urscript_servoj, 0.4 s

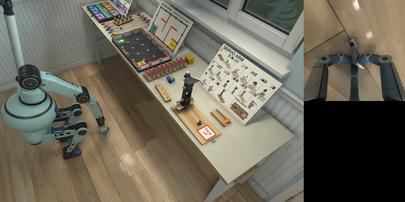R joints -1 117 42 -1 7 54, 323 4 -1, 0 0 -100, 61 -79 0, 14, tips 0 -15 132, 13 8 132, -12 7 132. Torso joints 22. Base. Camera 253 -1173 1734, 29 59 -75, 91 -42 2
servoj([-0.0095, 2.0386, 0.7394, -0.0254, 0.1190, 0.9454])
rq_move(231)
set_thumb([0.000, -0.015, 0.132])
set_index([0.013, 0.008, 0.132])
set_middle([-0.012, 0.007, 0.132])
set_torso([0.022])
set_base([0.000, 0.000, 0.0000])

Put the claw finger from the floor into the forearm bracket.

servoj([-0.0097, 2.0409, 0.7351, -0.0264, 0.1209, 0.9465])
rq_move(255)
set_thumb([0.000, -0.012, 0.130])
set_index([0.008, 0.004, 0.129])
set_middle([-0.007, 0.005, 0.129])
